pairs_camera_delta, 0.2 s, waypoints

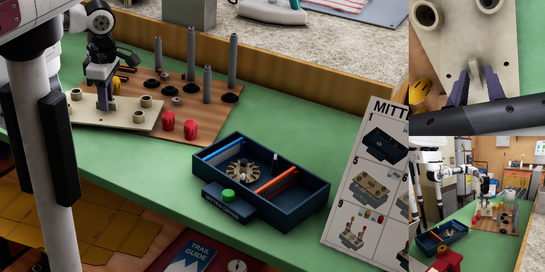R -242 -83 1405, -2 83 56, -17 55 -82, 27. Base. Camera 768, 2 -83 -56

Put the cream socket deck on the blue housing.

position x=+0 y=+4 z=+3 rotation rx=+0.0 ry=-0.6 rz=-0.8 grip=-27 | base forward=-1 left=+0 turn_left=+0.0
